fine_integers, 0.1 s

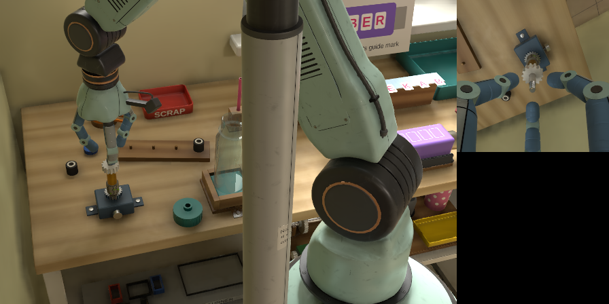R 415 188 159, 0 0 -100, -25 97 0, 39, tips 0 -27 146, 24 14 146, -24 14 146. Base. Camera -378 503 889, 60 -45 -66, -56 -83 5
41501,18795,15887,-3976,31137,61,3906,0,-2725,14640,2401,1377,14645,-2408,1361,14625,0,0,0

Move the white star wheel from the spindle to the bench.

41521,18732,12977,-3971,31161,59,3942,0,-2758,14633,2385,1399,14651,-2376,1342,14630,6,-11,-3
